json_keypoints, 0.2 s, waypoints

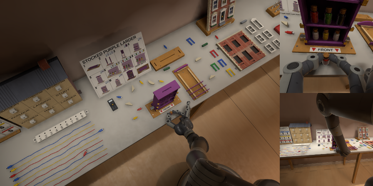R 684 -70 40, 85 -24 -47, -24 -97 5, 12, tips 0 -19 176, 30 120 161, 0 16 177, -30 118 163. Base. Camera 545 342 1300, 28 -26 -92, -68 -74 0
{"arm": {"points": [582.1, -42.0, 96.9, 687.8, -54.9, 39.4, 680.0, -86.0, 40.9], "thumb": [0.0, -19.3, 175.6], "index": [30.3, 120.4, 160.7], "middle": [0.0, 16.0, 177.4], "ring": [-30.3, 118.1, 162.8]}, "base": [0.0, 0.0, 0.000]}

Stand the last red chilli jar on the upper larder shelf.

{"arm": {"points": [582.8, -41.8, 108.0, 686.4, -60.8, 49.6, 681.5, -80.1, 50.7], "thumb": [0.0, -15.6, 174.8], "index": [30.3, 109.4, 168.8], "middle": [0.0, 10.8, 175.9], "ring": [-30.3, 114.1, 165.9]}, "base": [-1.0, 0.0, 0.000]}
